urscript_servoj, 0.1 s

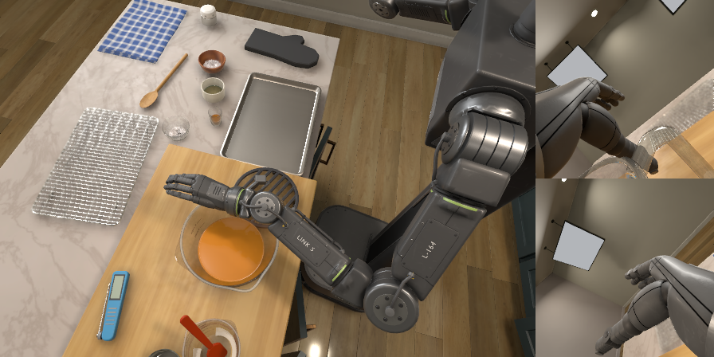R joints 53 34 -17 113 -112 50 -77, 555 -100 586, 12 98 17, 99 -10 -13, 81, tips 13 -10 103, 18 89 104, 3 90 105, -11 90 102, -24 88 86. L joints -3 47 -9 108 -20 -28 66, 568 362 189, 70 8 -71, -71 -7 -70, 81, tips 18 10 103, 18 -89 104, 3 -90 105, -11 -90 102, -24 -88 86. Torso joints 918. Camera 303 630 881, 14 -47 -87, -92 -38 6
servoj([0.9171, 0.5992, -0.2930, 1.9753, -1.9549, 0.8745, -1.3458]) # right
rq_move(0) # right
set_thumb([0.013, -0.010, 0.103]) # right
set_index([0.018, 0.089, 0.104]) # right
set_middle([0.003, 0.090, 0.105]) # right
set_ring([-0.011, 0.090, 0.102]) # right
set_little([-0.024, 0.088, 0.086]) # right
servoj([-0.0449, 0.8218, -0.1608, 1.8880, -0.3452, -0.4870, 1.1603]) # left
rq_move(0) # left
set_thumb([0.018, 0.010, 0.103]) # left
set_index([0.018, -0.089, 0.104]) # left
set_middle([0.003, -0.090, 0.105]) # left
set_ring([-0.011, -0.090, 0.102]) # left
set_little([-0.024, -0.088, 0.086]) # left
set_torso([0.918])

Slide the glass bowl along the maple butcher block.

servoj([0.9176, 0.5994, -0.2932, 1.9761, -1.9566, 0.8753, -1.3439]) # right
servoj([-0.0833, 0.8252, -0.1428, 1.9135, -0.3608, -0.4735, 1.1723]) # left
set_thumb([0.015, 0.016, 0.101]) # left
